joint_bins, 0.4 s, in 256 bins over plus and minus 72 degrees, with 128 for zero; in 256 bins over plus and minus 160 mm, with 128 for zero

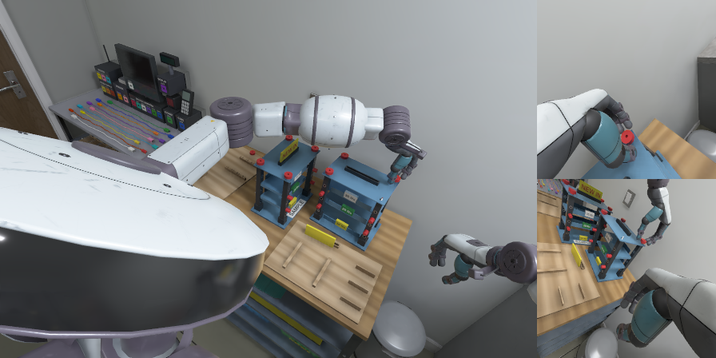R joints 119 58 -111 101 99 -40 -10, 732 -244 197, 1 0 -100, 67 74 1, 31, tips 22 32 153, 33 84 154, 9 83 154. L joints 107 24 -85 77 61 -69 50, 902 13 273, -1 -1 -100, -99 11 1, 34, tips 22 -30 153, 34 -85 155, 9 -85 154. Torso joints 514. Base. Camera 68 -180 890, 54 51 -67, 72 -69 5

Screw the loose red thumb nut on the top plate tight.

128 128 128 128 128 128 128 66 128 128 128 128 128 128 128 128 128 130 112 124 115 116 87 193 73 128 128 128 128 128 128 128 128 128 128 128 128 128
